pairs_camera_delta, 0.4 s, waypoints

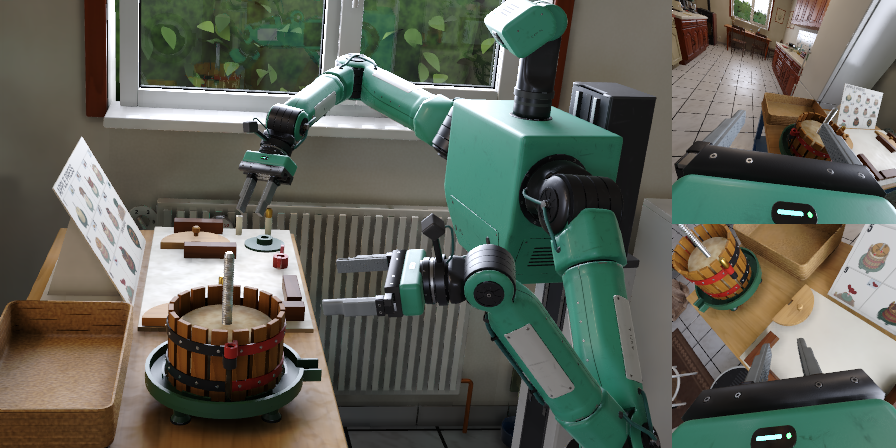R -176 -34 1892, -34 89 -31, -85 -15 50, 38. L 4 86 1272, -98 7 21, 16 -42 89, 110. Base. Camera 801, 7 -94 -32

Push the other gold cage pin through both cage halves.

R: position x=+11 y=-39 z=+147 rotation rx=+4.5 ry=+15.8 rz=+0.7 | L: position x=+0 y=+0 z=+0 | base forward=+0 left=+0 turn_left=+0.0
